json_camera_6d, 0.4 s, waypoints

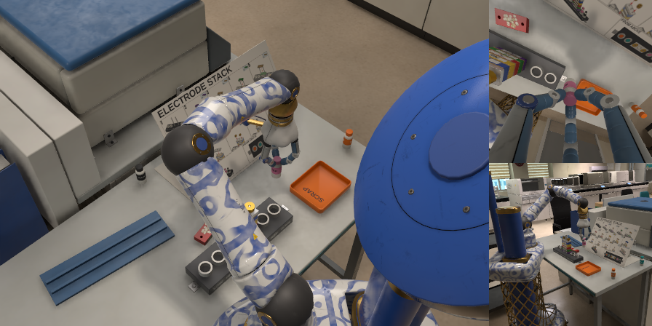R 85 -11 1419, 0 64 77, 75 -51 42, 16, tips 0 -17 146, 14 8 146, -13 8 146. Base. Camera 2111, 0 -64 -77
{"arm": {"position": [0.085, -0.011, 1.419], "rotation": [-0.666, -0.576, 0.474, 0.746, -0.514, 0.424], "gripper": 0.016, "thumb": [0.000, -0.017, 0.146], "index": [0.014, 0.008, 0.146], "middle": [-0.013, 0.008, 0.146]}, "base": [0.000, 0.000, 0.000]}

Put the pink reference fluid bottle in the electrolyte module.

{"arm": {"position": [0.068, 0.037, 1.385], "rotation": [-0.143, -0.758, 0.637, 0.990, -0.109, 0.093], "gripper": 0.001, "thumb": [0.000, -0.009, 0.142], "index": [0.005, 0.003, 0.142], "middle": [-0.003, 0.002, 0.141]}, "base": [0.000, 0.000, 0.000]}
